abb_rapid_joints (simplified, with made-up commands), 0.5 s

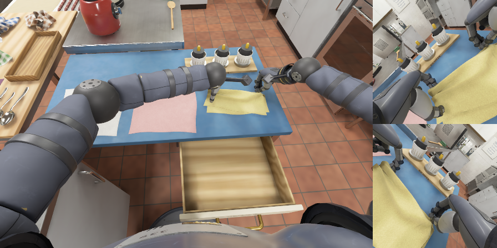R joints 50 61 -63 90 58 -46 23, 598 -356 882, 2 0 -100, 99 17 2, 0, tips 17 50 121, 24 55 125, 7 49 123, -10 43 56, -22 42 51. L joints 72 -7 -93 62 39 -64 70, 598 -155 883, 1 0 -100, -98 21 -1, 48, tips 15 -15 125, 23 -78 126, 6 -79 126, -10 -40 66, -21 -39 59. Torso joints 733. Base. Head -5 58. Camera 119 -6 1429, 53 -5 -85, -9 -100 0
T_ROB_R: MoveAbsJ [50.0,60.9,-62.6,89.9,57.8,-45.5,22.5], v10, fine, tool0;
T_ROB_R: g_MoveTo 0.0;
T_ROB_R: Set_thumb [17.2,50.1,120.8];
T_ROB_R: Set_index [24.5,55.1,125.2];
T_ROB_R: Set_middle [6.6,49.2,122.7];
T_ROB_R: Set_ring [-10.1,42.6,55.9];
T_ROB_R: Set_little [-21.9,42.0,51.2];
T_ROB_L: MoveAbsJ [71.9,-6.9,-93.3,62.5,38.7,-64.0,70.1], v10, fine, tool0;
T_ROB_L: g_MoveTo 48.2;
T_ROB_L: Set_thumb [14.8,-15.2,124.6];
T_ROB_L: Set_index [23.5,-78.1,125.8];
T_ROB_L: Set_middle [6.4,-78.7,125.7];
T_ROB_L: Set_ring [-9.7,-40.2,66.1];
T_ROB_L: Set_little [-20.9,-39.4,59.1];
Set_torso [732.6];
Set_base [0.0,0.0,0.0];
Set_head [-5.0,57.9];

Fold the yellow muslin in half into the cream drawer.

T_ROB_R: Set_thumb [18.6,65.4,112.5];
T_ROB_R: Set_index [20.7,41.7,119.4];
T_ROB_R: Set_middle [5.2,42.7,119.1];
T_ROB_R: Set_ring [-10.3,42.9,55.6];
T_ROB_R: Set_little [-21.3,41.6,51.4];
T_ROB_L: MoveAbsJ [74.7,-3.5,-91.7,68.3,42.7,-62.8,62.6], v80, fine, tool0;
T_ROB_L: Set_thumb [14.7,-14.9,124.5];
T_ROB_L: Set_index [23.8,-78.1,125.8];
T_ROB_L: Set_middle [6.4,-79.2,125.7];
T_ROB_L: Set_little [-20.6,-39.4,59.3];
Set_base [-0.1,0.0,0.0];
